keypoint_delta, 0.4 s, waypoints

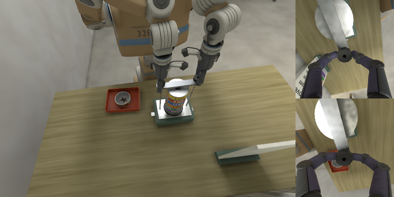R 29 469 332, 0 100 0, -18 0 -98, 28, tips 0 -23 129, 0 21 130. L 182 452 351, 0 100 0, 18 0 98, 27, tips 0 22 145, 0 -22 146. Base. Camera 774, -5 87 50, 100 6 0

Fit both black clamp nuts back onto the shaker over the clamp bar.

R500500500515501475485501523t500511495i500482492 L500501500515500477485500525t500482493i500527489 B500500500
